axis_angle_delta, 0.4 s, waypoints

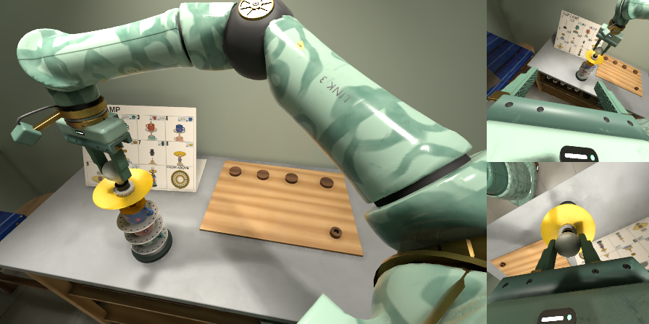R 560 -55 294, 0 1 -100, 86 51 0, 43. L 385 278 469, 70 -48 -53, -56 -83 1, 110. Base. Head -39 40. Camera 134 -53 597, 59 -48 -64, -63 -78 0

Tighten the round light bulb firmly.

right position: 0.0 -0.1 -0.2; rotation: -0.04 0.10 -0.99 1.0; gripper: 6.1
left position: 0.0 0.0 0.0
base: 0.0 0.0 0.0
